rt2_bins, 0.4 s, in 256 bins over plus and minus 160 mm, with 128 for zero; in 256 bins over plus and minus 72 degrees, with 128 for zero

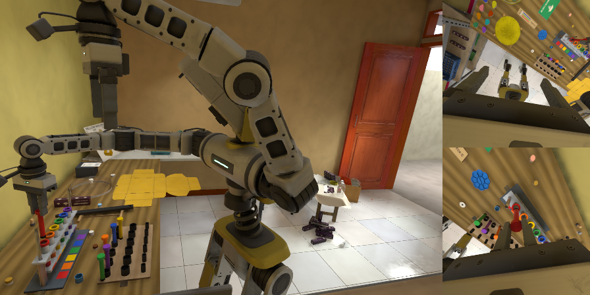R 584 -308 255, -1 -1 -100, 69 -72 0, 23. L 440 77 611, 0 0 -100, 0 -100 0, 110. Base. Camera 517 573 693, -55 -79 -27, -83 56 7

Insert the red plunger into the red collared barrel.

0 128 129 119 128 128 128 224 128 128 128 128 128 128 0 128 128 128
